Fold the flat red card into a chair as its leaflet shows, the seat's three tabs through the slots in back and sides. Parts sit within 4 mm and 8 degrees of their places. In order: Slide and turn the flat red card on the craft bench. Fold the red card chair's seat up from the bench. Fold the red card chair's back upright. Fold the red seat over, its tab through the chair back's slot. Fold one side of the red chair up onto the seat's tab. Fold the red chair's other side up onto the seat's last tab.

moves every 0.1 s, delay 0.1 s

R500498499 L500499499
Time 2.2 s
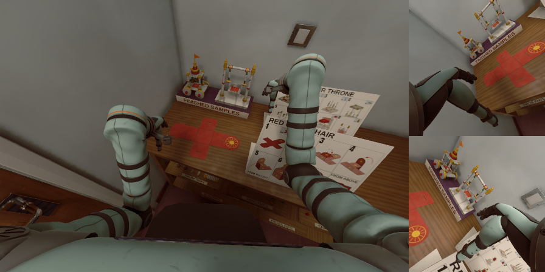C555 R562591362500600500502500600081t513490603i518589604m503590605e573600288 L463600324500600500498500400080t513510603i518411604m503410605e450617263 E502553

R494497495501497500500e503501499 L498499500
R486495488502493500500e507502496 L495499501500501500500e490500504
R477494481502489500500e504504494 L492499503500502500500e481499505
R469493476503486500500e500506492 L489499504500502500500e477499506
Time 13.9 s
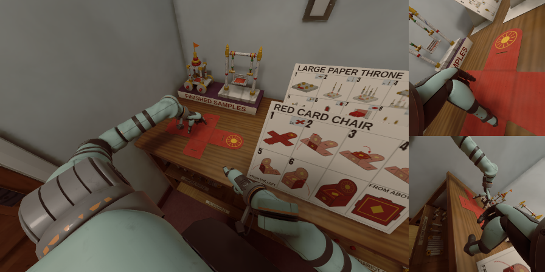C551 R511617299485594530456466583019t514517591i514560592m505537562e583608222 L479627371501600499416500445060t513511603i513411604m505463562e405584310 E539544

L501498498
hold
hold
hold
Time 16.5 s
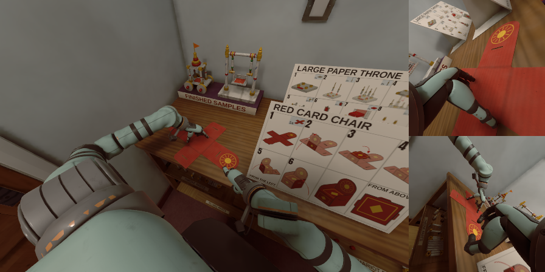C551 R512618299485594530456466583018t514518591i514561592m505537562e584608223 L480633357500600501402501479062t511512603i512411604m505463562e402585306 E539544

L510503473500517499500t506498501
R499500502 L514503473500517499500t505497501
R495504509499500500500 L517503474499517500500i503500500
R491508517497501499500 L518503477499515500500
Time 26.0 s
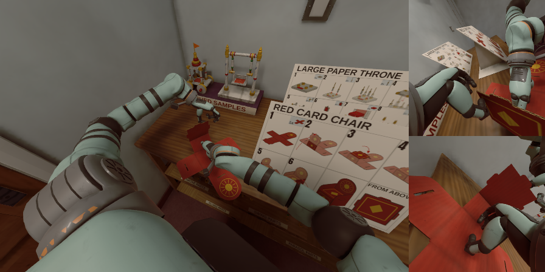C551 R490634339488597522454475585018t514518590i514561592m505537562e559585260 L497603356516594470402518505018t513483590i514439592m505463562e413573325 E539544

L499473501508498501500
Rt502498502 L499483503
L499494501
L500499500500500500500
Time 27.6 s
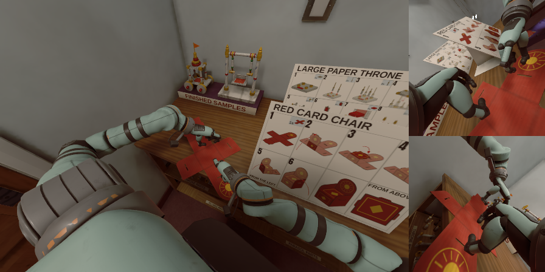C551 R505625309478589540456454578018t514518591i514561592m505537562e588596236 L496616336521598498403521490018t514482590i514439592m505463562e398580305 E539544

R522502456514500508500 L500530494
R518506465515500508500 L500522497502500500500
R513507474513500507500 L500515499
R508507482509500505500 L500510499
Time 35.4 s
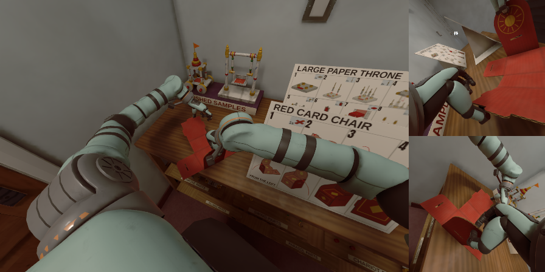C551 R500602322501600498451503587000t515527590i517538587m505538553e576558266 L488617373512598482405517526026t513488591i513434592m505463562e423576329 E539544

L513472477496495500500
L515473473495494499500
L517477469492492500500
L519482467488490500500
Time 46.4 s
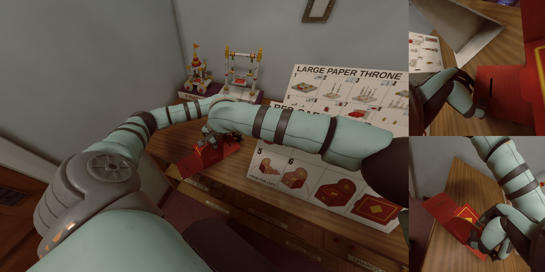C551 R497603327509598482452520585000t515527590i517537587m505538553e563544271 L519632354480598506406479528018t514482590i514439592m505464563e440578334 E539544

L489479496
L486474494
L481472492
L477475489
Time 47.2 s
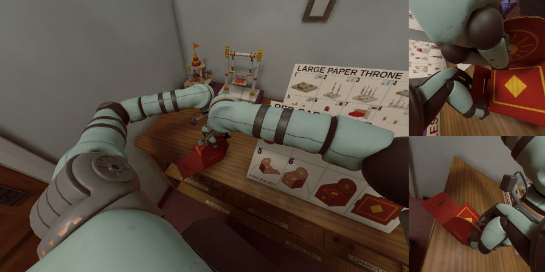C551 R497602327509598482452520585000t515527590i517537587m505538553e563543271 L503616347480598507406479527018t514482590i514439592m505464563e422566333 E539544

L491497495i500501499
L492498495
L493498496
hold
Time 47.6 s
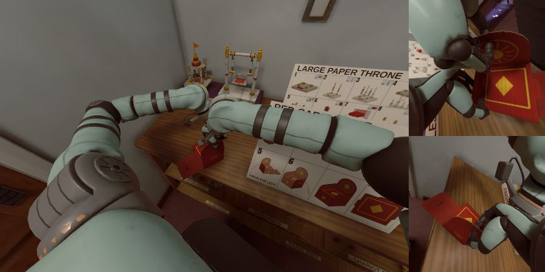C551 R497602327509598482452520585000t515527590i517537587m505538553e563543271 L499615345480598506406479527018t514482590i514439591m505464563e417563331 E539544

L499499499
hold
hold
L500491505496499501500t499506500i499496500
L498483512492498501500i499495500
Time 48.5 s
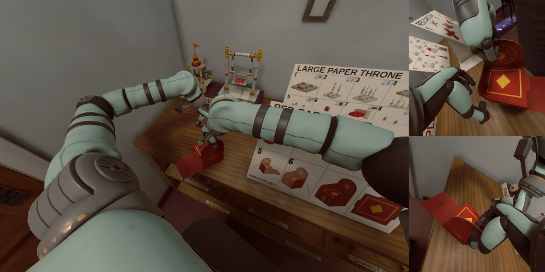C551 R497602327509598482452520585000t515527590i517537587m505538553e563543271 L492607349486598487404490526026t513488591i513433591m505464563e414558330 E539544

L472506476496496483500
L473508471496496483500e462498464
L473508471497496484500e464509459
L472509472497496484500e467519454
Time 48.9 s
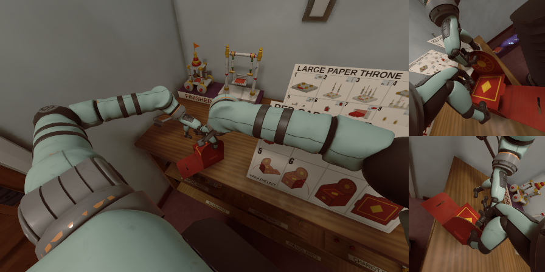C551 R497602327509598482452520585000t515527590i517537587m505538553e564544271 L481610339513597481404516521026t513488591i513433591m505464563e398555316 E539544

L471510475498494483500e471528448
L471511478499493483500e476533443
L475513479501491485500e483532442
L482514479503489486500e490530442
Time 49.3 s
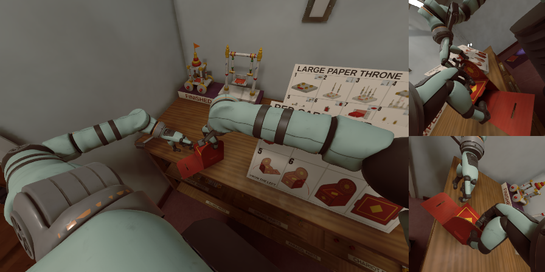C551 R497603327509598482452520585000t515527590i517537587m505538553e564544271 L470614329539591483409541511026t513488591i513433591m505464563e385566294 E539544

L488516477504488487500
L492518476504488488500
L496525476504489490500
L499530478504491493500
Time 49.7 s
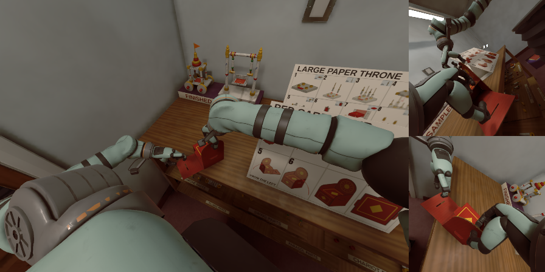C551 R497603327509598482452520585000t515527590i517537587m505538553e564544272 L465622319558582498418557499026t513488591i513433591m505464563e384579267 E539544

L502531485502495496500
L505529493
L510518501
L514504507500500501500
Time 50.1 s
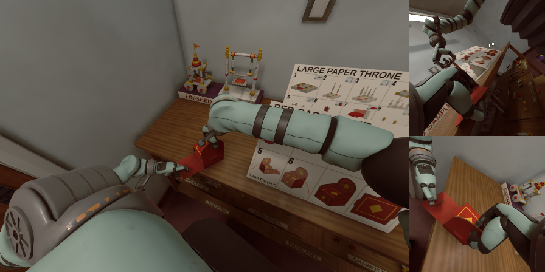C551 R497603327509598482452520585000t515527590i517537587m505538553e564544272 L467635315562578504422562495026t513488591i513433591m505464563e391589254 E539544

L512490507
L507480505499500502500e491489512
L504472507495500504500e484478520
L504468511492499507500
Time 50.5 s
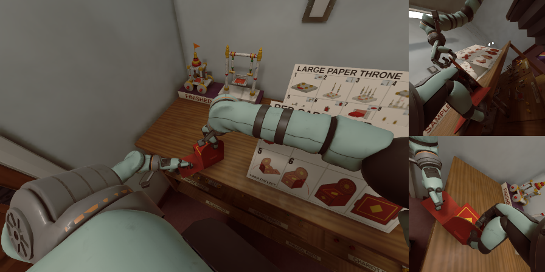C551 R497602327509598482452520585000t515527590i517537587m505538553e564544272 L471630317560580502420560494027t513488591i513433591m505464563e390589259 E539544

L510469517489498509500
L515473520488498510500
L518478522487498511500
L520483523487498511500
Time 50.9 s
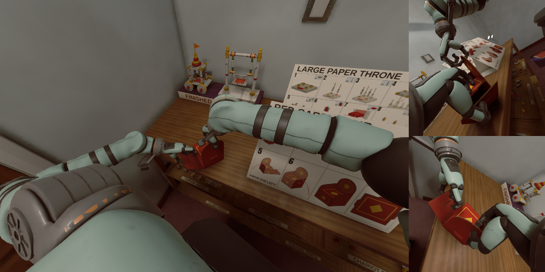C551 R497603327509598482452520585000t515527590i517537587m505538553e564544272 L475618325548587489413546483027t513488591i513433591m505464563e383575276 E539544

L519488520489498509500
L517492515492497507500
L513495510495498505500e510482527
L509497507498499503500
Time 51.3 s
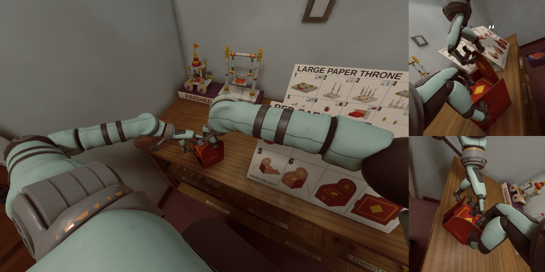C551 R497603327509598482452520585000t515527590i517537587m505538553e564544271 L482614332537590477409531474027t513488591i513433591m505464563e387562298 E539544

L508498506499500502500
L508499505499500501500
L505499502
hold
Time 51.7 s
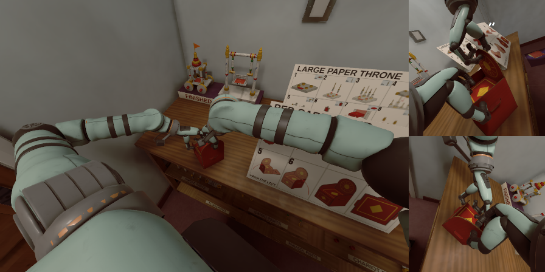C551 R497603327509598482452520585000t515527590i517537587m505538553e564544271 L485614335535590475408528473028t514489591i513433591m505464563e390559305 E539544

L502499500500500500500
hold
Lt499498499
R501506498t500511495i501493497 L501498499
R501504498t500504499i500497499 L499495499500500500500t498497499
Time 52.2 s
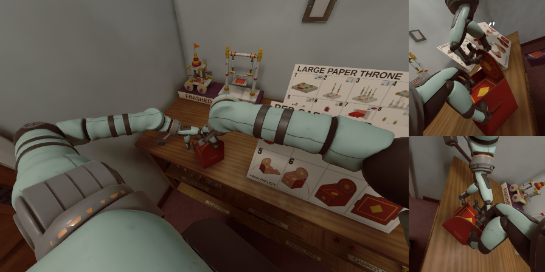C551 R498603327509598482452520585000t515527590i517537587m505538553e564544271 L486614335535590475408528473028t514489591i513433591m505464563e391558306 E539544

R501502498t500499500i500500501 L497491500500501501500
R501502499t500498500i500501500 L495487501501502501500t499498499
R501501499t500498500 L494485501501502501500
R501498498t500497500i500502501 L494483504502503502500
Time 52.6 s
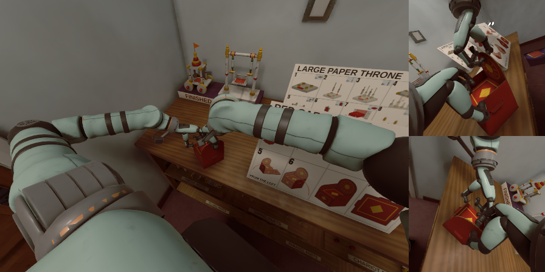C551 R497603327509598482452520585000t515525590i517538587m505538553e564543271 L484611335534591475407527474026t512487590i513433591m505464563e389556305 E539544

R500493498t500494501i499507502m500500501 L494482508502505502500t501501501
R500483498t499490500i498518503m500499505 L493482511503506502500
R501473498501501500500t497488501i497520503m500499506 L493483513504506501500
R502464494504502502500t498492500i497516502m500499506 L493486515504507501500
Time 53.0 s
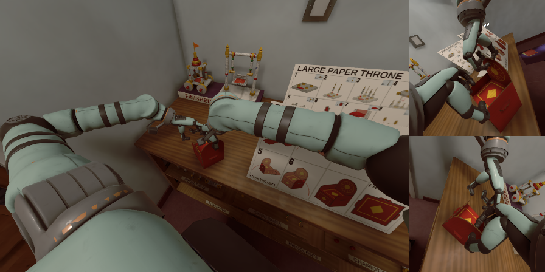C551 R497599326509598482452520585010t515519591i517546589m505537555e564542271 L481604339529592476405525481026t513487591i513433591m505464563e389552305 E539544

R503461489507504503500t499498500i498509501m500500504 L494488516505507501500
R505467484511506505500t500502499m500500503 L495490516505506501500
R506476480514507506500t501504500 L496492514504505501500e506508507
R506484479514507506500 L497494512504505501500
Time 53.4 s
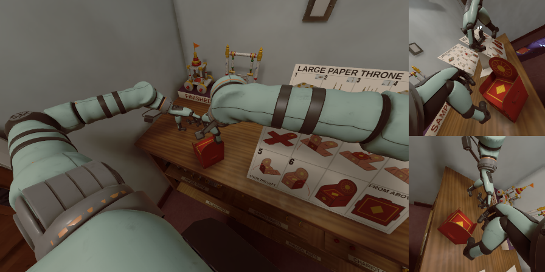C551 R499585323504600493456508590024t513513591i514562591m505536561e572531268 L478599346526594479403525492026t513488591i513433591m505464563e391552308 E539544

R505488481513506506500t500502500m500500501 L497496510503504500500
R504491485511505505500 L497497509503503500500
R503494489508504503500 L498497506502502500500
R502497493 L499498502
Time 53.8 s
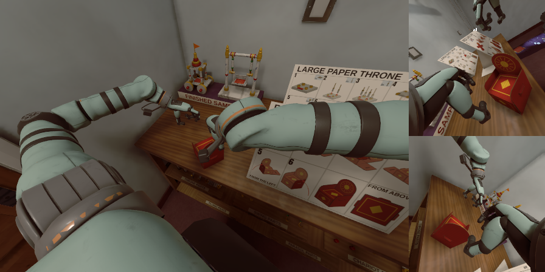C551 R501579316495599513465486593021t514516590i514562591m505536562e581528264 L477598352524595482403525499026t513488591i513433591m505464563e393554310 E539544

hold
R500499499500500500500
hold
R500499498
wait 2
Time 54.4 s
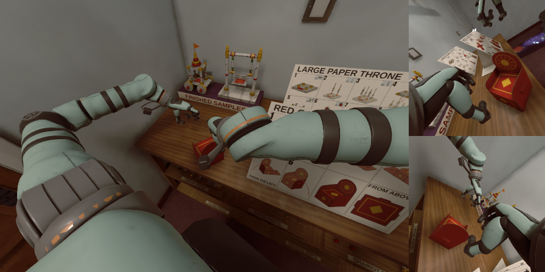C551 R501579315494599516467483593021t513516590i514562591m505536562e582529263 L476598353524595482403525500026t513488591i513433591m505464563e394554311 E539544

hold
R499498498 L500498498
hold
R500499498
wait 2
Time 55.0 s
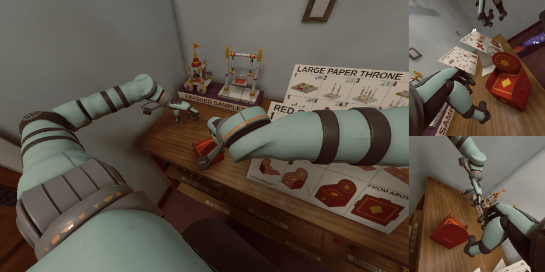C551 R501579315494599516467483593021t513516590i514562591m505536562e582528264 L476598353524595482403525500026t513488591i513433591m505464563e394554311 E539544

hold
hold
hold
hold
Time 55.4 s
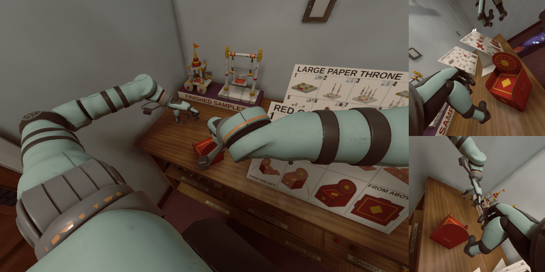C551 R501579315494599516467483593021t513516590i514562591m505536562e582529264 L476598353524595482403525500026t513488591i513433591m505464563e394554311 E539544

done
